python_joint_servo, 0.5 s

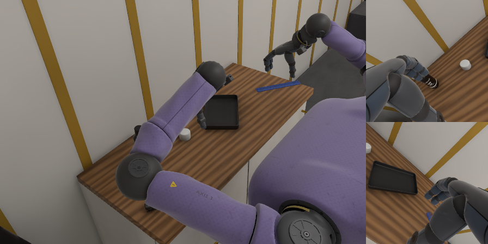R joints 65 70 -19 129 75 -103 44, 443 -354 192, -1 0 -100, 100 -1 -1, 74, tips 17 -3 106, 26 86 107, 7 86 107. L joints 116 24 -78 108 73 -98 81, 504 60 222, 0 0 -100, -100 0 0, 83, tips 17 11 104, 26 -92 107, 7 -92 107. Torso joints 266. Camera -34 627 822, 55 -56 -62, -75 -65 -8
right.servo_j([1.134, 1.214, -0.335, 2.246, 1.305, -1.795, 0.775])
right.gripper.move(0.074)
right.move_thumb(0.017, -0.003, 0.106)
right.move_index(0.026, 0.086, 0.107)
right.move_middle(0.007, 0.086, 0.107)
left.servo_j([2.033, 0.423, -1.368, 1.889, 1.283, -1.719, 1.414])
left.gripper.move(0.083)
left.move_thumb(0.017, 0.011, 0.104)
left.move_index(0.026, -0.092, 0.107)
left.move_middle(0.007, -0.092, 0.107)
torso.move(0.266)

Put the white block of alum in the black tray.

right.servo_j([1.388, 0.907, -0.799, 2.161, 1.035, -1.819, 1.015])
right.gripper.move(0.068)
right.move_thumb(0.017, -0.001, 0.105)
right.move_index(0.026, 0.082, 0.107)
right.move_middle(0.007, 0.082, 0.107)
left.servo_j([1.999, 0.799, -1.321, 2.046, 1.322, -1.665, 1.203])
torso.move(0.267)
